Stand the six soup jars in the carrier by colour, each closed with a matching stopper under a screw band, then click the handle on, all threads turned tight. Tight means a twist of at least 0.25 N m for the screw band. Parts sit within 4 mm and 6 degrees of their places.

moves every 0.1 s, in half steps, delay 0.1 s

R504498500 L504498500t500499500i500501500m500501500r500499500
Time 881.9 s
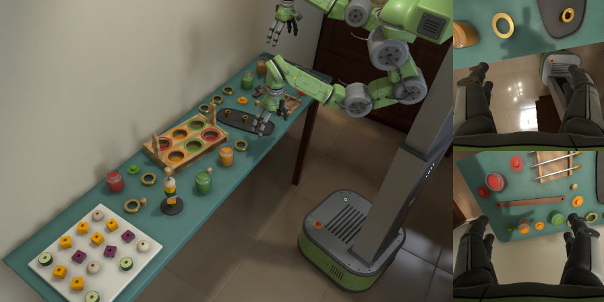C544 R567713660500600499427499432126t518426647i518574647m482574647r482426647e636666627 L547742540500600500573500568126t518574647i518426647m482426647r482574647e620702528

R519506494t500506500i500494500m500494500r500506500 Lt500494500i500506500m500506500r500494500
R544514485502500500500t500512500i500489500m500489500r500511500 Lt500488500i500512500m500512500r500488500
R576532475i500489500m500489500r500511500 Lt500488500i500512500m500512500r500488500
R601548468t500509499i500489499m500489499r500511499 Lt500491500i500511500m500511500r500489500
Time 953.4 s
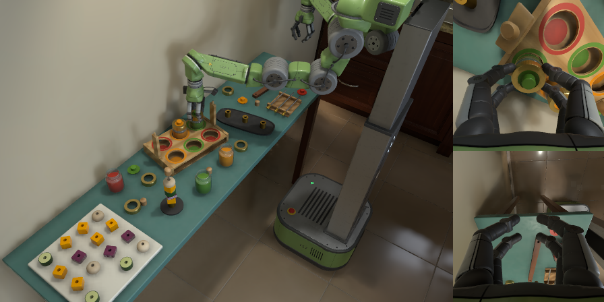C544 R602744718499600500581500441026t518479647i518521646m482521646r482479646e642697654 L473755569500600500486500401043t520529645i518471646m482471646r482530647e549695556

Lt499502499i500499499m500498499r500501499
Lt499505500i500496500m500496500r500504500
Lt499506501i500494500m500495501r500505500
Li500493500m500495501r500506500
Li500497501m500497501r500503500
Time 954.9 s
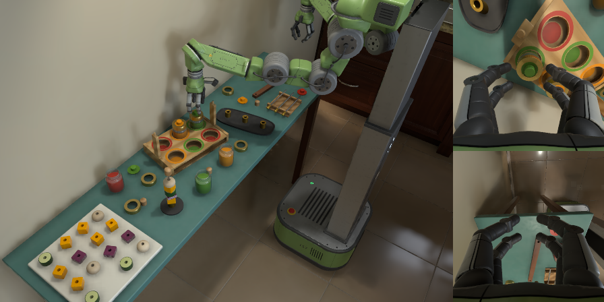C544 R602744718500600500581500441026t518479647i518521646m482521646r482479646e642697654 L473742570500600500486500401056t519536646i518464647m482464647r482536646e549690557

L549462593
L563506609
L569530607502498498500
Re498498502 L574548600e544534531
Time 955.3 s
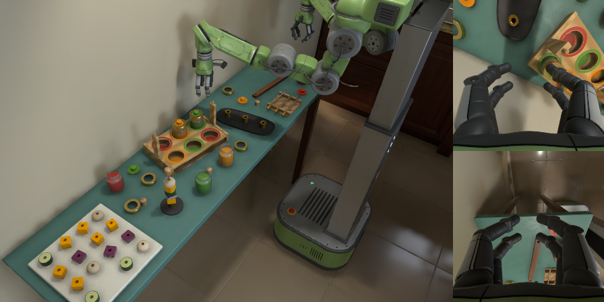C544 R602744718500600500581500441026t518479647i518521646m482521646r482479646e642697654 L483736588500600500487500401056t519536646i518464647m482464647r482536646e554685563

L580554593502498500500
L583556587500498500500
L586556582
L592560576502498500500
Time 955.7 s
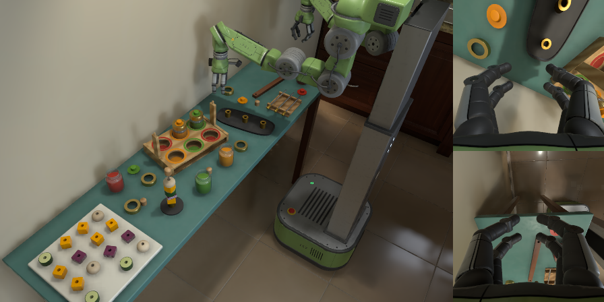C544 R602744719500600500581500441026t518479647i518521646m482521646r482479646e642697654 L499747608500600499489499401056t519536646i518464647m482464647r482536646e564692568

L591560570
L581552555502498498500
L563540539
L539526522
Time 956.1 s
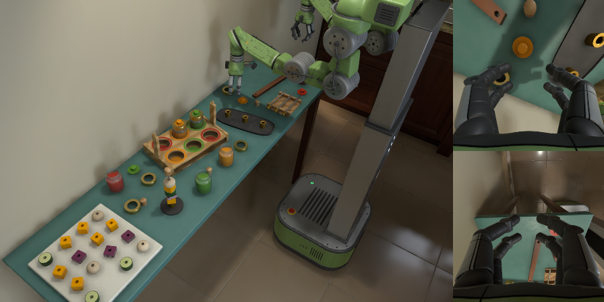C544 R602744719500600500581500441026t518479647i518521646m482521646r482479646e642697654 L516758621500600500490500400056t519536646i518464647m482464647r482536646e574697571

L521516510
L508508503
L504504500
hold
